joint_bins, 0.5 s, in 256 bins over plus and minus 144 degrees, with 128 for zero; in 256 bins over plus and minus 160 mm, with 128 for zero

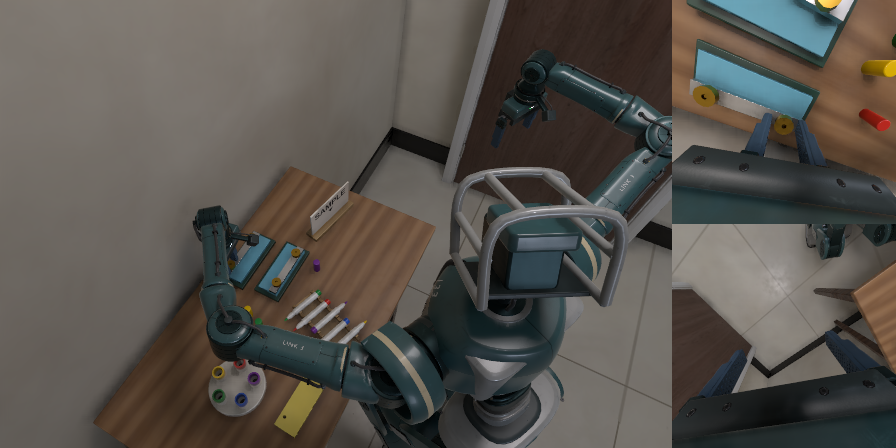R joints -2 115 13 101 116 -94 16, 367 -445 244, 0 0 -100, 0 100 0, 110. L joints 92 42 -100 65 95 -83 58, 575 328 49, 0 0 -100, -59 81 0, 34. Torso joints 291. Base. Camera -98 441 1158, 46 -31 -83, -58 -81 -2

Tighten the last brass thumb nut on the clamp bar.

128 128 128 129 127 129 128 255 127 128 129 127 127 128 183 79 133 128 128 128
